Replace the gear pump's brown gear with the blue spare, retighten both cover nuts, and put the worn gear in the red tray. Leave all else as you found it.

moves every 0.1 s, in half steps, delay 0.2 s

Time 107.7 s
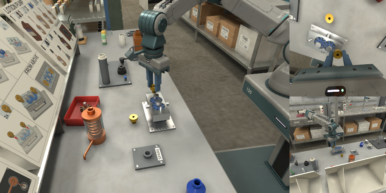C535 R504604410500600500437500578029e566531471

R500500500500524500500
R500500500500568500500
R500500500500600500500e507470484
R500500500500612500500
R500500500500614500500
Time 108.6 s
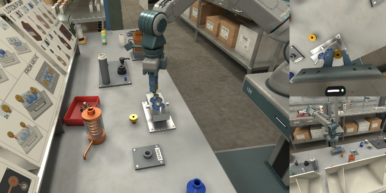C535 R504604410500600500535500594029e569521465

R500500500503614501500e509468469
R500500500502614499500
R500500500502614499500
R500500500502614499500
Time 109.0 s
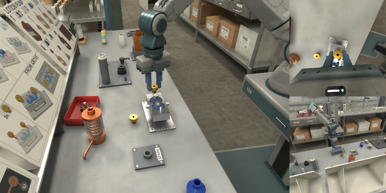C535 R504604410500600500592500539029e571515459

R499500498500612500500e508476464
R499500498500612500500
R499500498500614500500
R499500498500614500500
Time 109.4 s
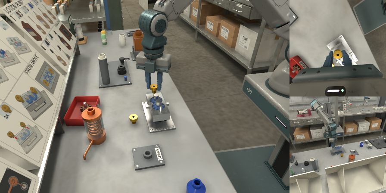C535 R504604410500600500591500459029e573508451

R500500500502612499500e505482466
R500500500502612499500
R500500500503614501500
R498500501503614501500
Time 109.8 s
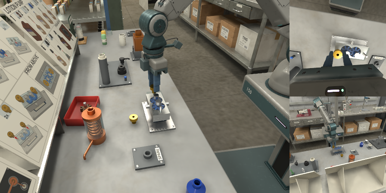C535 R504604410500600499522499403029e574503442

R498500501503612501500e505488466
R498500501503612501500
R500500500503614501500
R500500500503614501500
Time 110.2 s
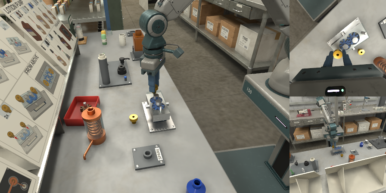C535 R504604410500600499453500412029e575501436

R500500500503612501500
R500500500500612500500e504496472
R500500500500614500500
R500500500501614502500
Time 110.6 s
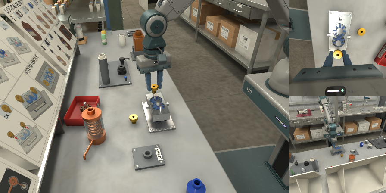C535 R504604409500600500401500485029e576499427

R500500500503612501500
R501500502503612501500e502498473
R501500502501614502500
R501498502501590502500
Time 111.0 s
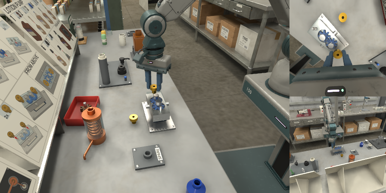C535 R504604409500600500415500553029e577498422

R500498500501544502500
hold
hold
R500498500502500499500
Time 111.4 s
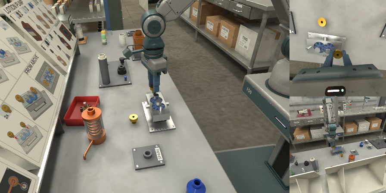C535 R504604409500600499461501592029e577498418

hold
R501498502501500502510
R501498502501500502509
hold
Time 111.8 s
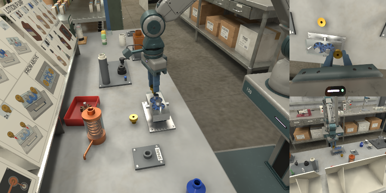C535 R504604409500600500461500592032e577498417

hold
R500502500500476500500
R500500500499432498500
R500500500499398498500
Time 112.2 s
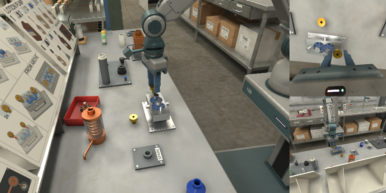C535 R504604409500600500456500590038e577498418

R500500500500386500500
R500500500500386500500e496502535
R500500500499386498500
R498500501499386498500
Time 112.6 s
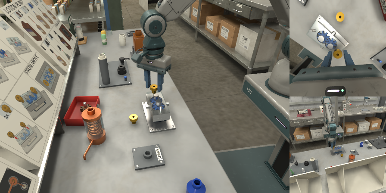C535 R504604409500600500410500543038e577498422

R500500500500386500500
R502500499500386500500e497508537
R500502500499386498500
R501502502499386498500
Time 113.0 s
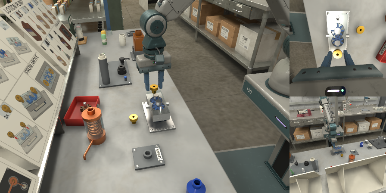C535 R504604409499600500407500462038e576499429

R500500500499386498500
R500498500499386498500
R498500501500386500500e494516539
R500500500500386500500
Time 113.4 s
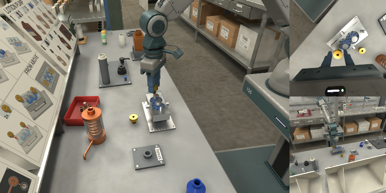C535 R504604410500600500475500403038e575502438

R502500499499386498500
R500500500499386498500
R500502500500386500500e490522541
R500500500500384500500
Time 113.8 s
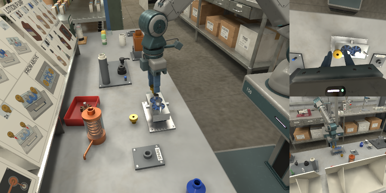C535 R504604410500600500554500416038e574505446

R500500500499386498500
R500500500499386498500
R500500500498386501500e491530539
R500500500498386501500
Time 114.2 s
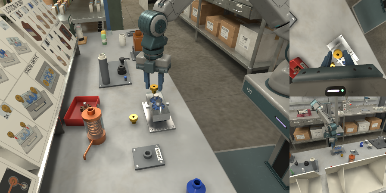C535 R504604410501600500599499484038e572510454

R500502500500386500500
R500500500500386500500e488534533
R500500500500386500500
R501500502500386500500
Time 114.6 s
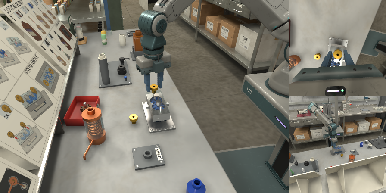C535 R504604410500600500579500562038e570517461

R500502500500386500500e489538528
R499500498499386498500
R498500501499386498500
R500500500500384500500e490538522
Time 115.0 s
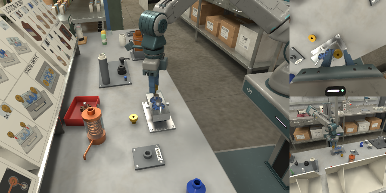C535 R504604410500600500518500598038e568522466

R502500499500384500500
R500500500500410500500
R500500500500456500500
hold
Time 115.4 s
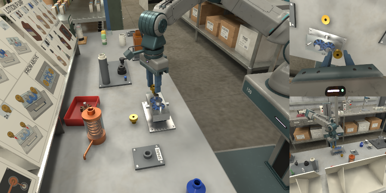C535 R504604410500600500436500577038e566531471

hold
R500500500500500500462
hold
hold
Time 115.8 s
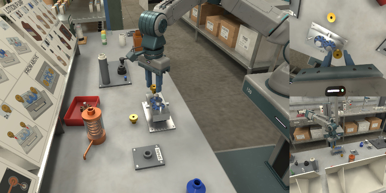C535 R504604410500600500432500573035e566532471

hold
R500500500500508500500
R500500500500544500500e502492496
R500500500500584500500
R500500500500606500500
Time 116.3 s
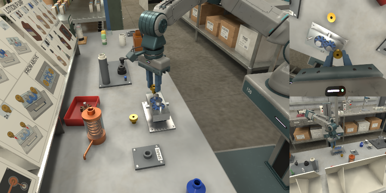C535 R504604410500600500433500574029e566531471

R500500500500610500500e509466480
R500500500500610500500
R500500500501610502500
R500500500501610502500e508468474
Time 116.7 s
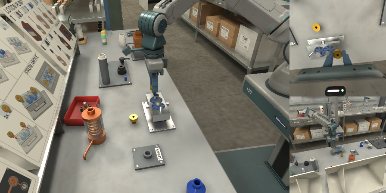C535 R504604410500600500495500600029e567526468

R499500498502610499500
R499500498502610499500
R499500498502610499500
R499500498502610499500e509470469
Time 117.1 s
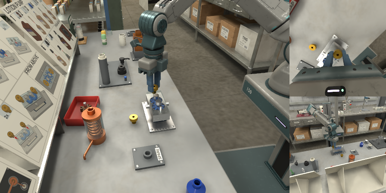C535 R504604410500600500575500566029e570517461

R499500498502610499500
R497500499502610499500
R497500499502608499500e507474465
R497500499501608502500
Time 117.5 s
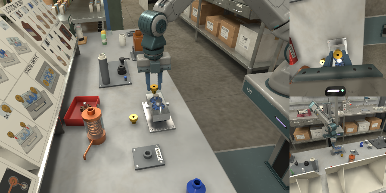C535 R504604410500600500600500492029e572511454

R497500499501610502500
R497500499501610502500e508480464
R497500499501610502500
R497500499501610502500
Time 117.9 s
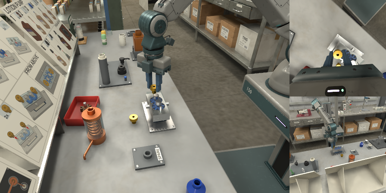C535 R504605410500600500572500430029e573507448

R497500499501610502500
R497500499500610500500e505486466
R497500499501610502500
R497500499503610501500
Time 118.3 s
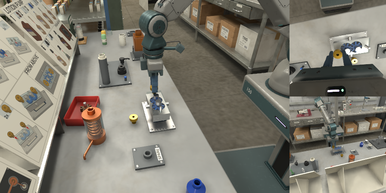C535 R504605410500600500491500400029e575502439

R497500499503610501500e503490467
R497500499500608500500
R497498499501608502500
R497498499501610502500
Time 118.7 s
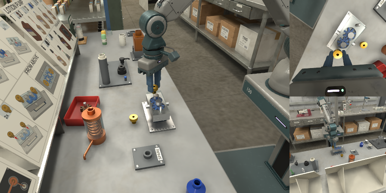C535 R504605410500600500429500430028e575500433

R497498499501610502500
R497498499501610502500e503496470
R497498499501602502500
R497498499501566502500
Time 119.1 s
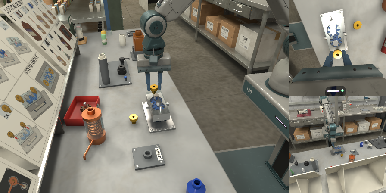C535 R504605410500600500401500511028e576499425

hold
hold
R497498499500500500500
hold
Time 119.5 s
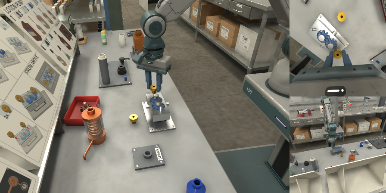C535 R504605409500600500413500548028e576498423

hold
R497498499500514500500
R497498499500528500500
R497498499501534502500
R500498500501534502500
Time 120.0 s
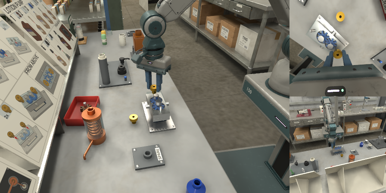C535 R504605409500600500416500554028e576498422

R500498500501534502500
R500498500500536500500
R500498500500536500500
R501498502500536500500
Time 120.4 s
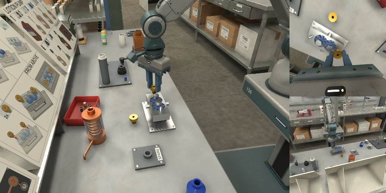C535 R504605409500600500433500574028e577498420

R501498502501538502500
R503498501500536500500
R502498499500524500500e500500500
hold
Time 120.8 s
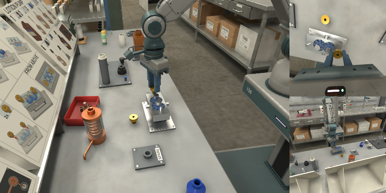C535 R504605409500600500451500587029e577498418

hold
hold
R500498500500500500517
hold
hold
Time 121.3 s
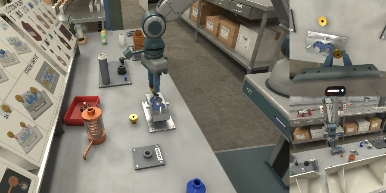C535 R504605409500600500457500590029e577498418

hold
R501498502500486500500
R501492502500462500500
R500484500500434500500
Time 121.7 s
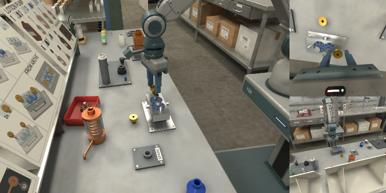C535 R504605409500600500456500590046e577498418

R499478498500410500500
R498478497499394498500
R494480494501390497500
R492484491499388498500e495506529
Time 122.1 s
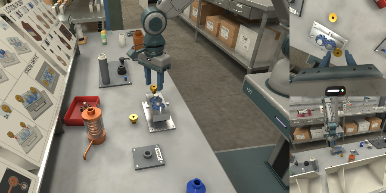C535 R504602409500600500423500564046e578497421

R490488487500388500500e491508531
R486494485500390500500
R483498480499390498500
R480500479499388498500
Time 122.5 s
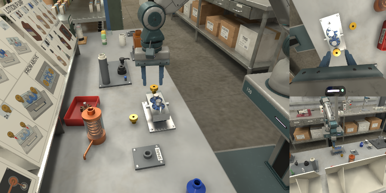C535 R503598408500600500401500488046e578498427

R481500481499388498500
R480500479500388500500e477524524
R479502478500390500500e475526525
R480500479499390498500e474528523
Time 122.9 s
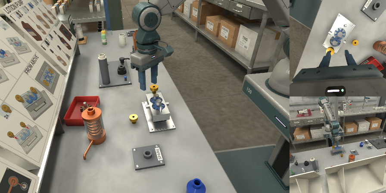C535 R499598403500600500448500414046e572503432

R482500478499388498500e475528520
R482500478500388500500e475530520
R482500478500390500500
R480502479500390500500
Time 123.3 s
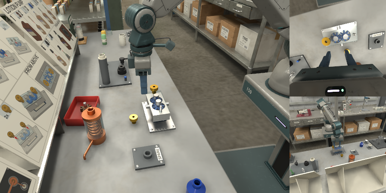C535 R495598399500600500526500404046e567509437

R480502479499388498500
R482502478499388498500
R483504480500388500500e473538514
R484506482500388500500
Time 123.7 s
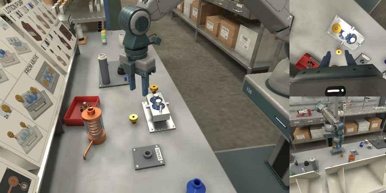C535 R491598395500600500583500443046e563514439

R485510483500390500500
R486514485500390500500
R489516486500388500500e479540511
R491522489499388498500
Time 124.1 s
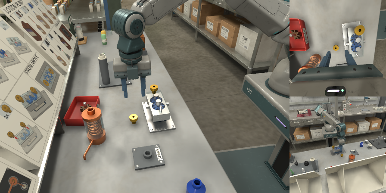C535 R488599391500600500598500521046e558522441

R493526493499390498500
R497532495500388500500
R498536497498388501500e486540518
R499540498498390501500e482546520
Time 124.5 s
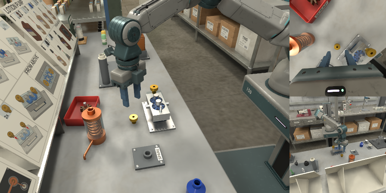C535 R485603389501600500553499585046e553530443

R500542500500390500500
R502536499500402500500
R502528499499424498500
R500518500500452500500
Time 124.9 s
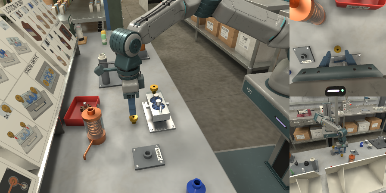C535 R485611389500600500476500597046e550538446

R500508500500478500500
hold
hold
R500500500
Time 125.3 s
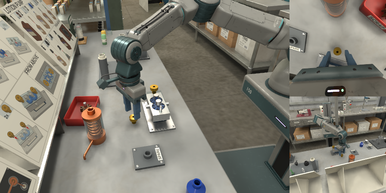C535 R485616388500600500440500580046e549542447

R500506500
R501518502
R503528501e496518505
R502528499
R502520499
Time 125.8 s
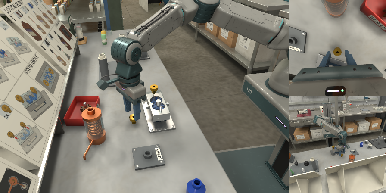C535 R485618389500600500440500580046e548544448

R500510500
hold
hold
hold
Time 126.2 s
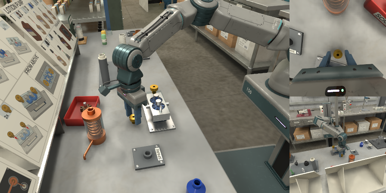C535 R486622388500600500441500580046e548545448

R500498500500500500460
R500498500500500500460
R500500500500500500466
R500500500
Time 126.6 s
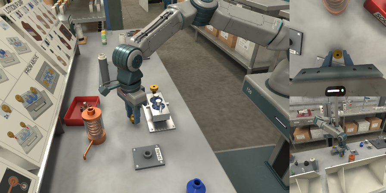C535 R485622388500600500441500580028e548545448

R500484500
R500460500
R500428500
R500404500e514460496
R517402497
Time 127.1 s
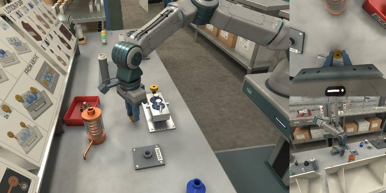C535 R485618388500600500441500580028e549543448

R547418492500502500500
R578446489
R598474484500504500500e538452535
R592500485
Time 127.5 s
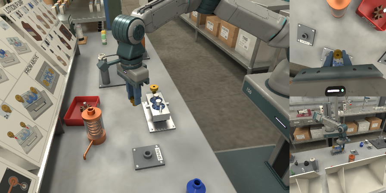C535 R492598387499600500441500581028e555530450

R566518489
R539520495
R515512498
hold
